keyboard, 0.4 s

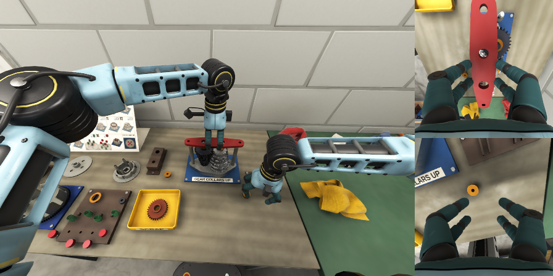R 176 474 206, 0 100 0, 94 0 -34, 49, tips 19 -32 131, 19 33 131, -19 33 131, -19 -33 131. L 23 349 337, 0 100 0, 4 0 100, 37, tips 19 26 130, 19 -27 131, -19 -27 131, -19 27 131. Base. Head -2 45. Camera 562, 0 70 71, 100 0 0

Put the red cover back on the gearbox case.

R> a4 f3 w7 q15 x20 thumb 0 10 -1 index 0 -15 -2 middle 0 -15 -2 ring 0 15 -2 L> d1 f16 w18 x15
